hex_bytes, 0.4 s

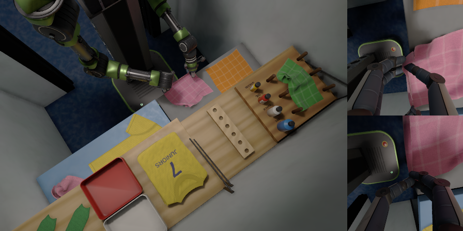R -69 1365 438, 6 99 -9, 54 -10 -84, 0, tips 0 11 138, 12 16 144, -12 21 146. L 97 1359 531, 1 100 0, 35 0 -94, 0, tips 0 6 141, 12 -7 144, -12 -7 144. Base. Camera 1376, 0 98 19, 100 0 0

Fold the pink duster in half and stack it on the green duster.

8047E77FC800800800BED8005DC88980090183B8008FD8417EC7C57F8800800800BD880098686C80067C85980069584E800800800
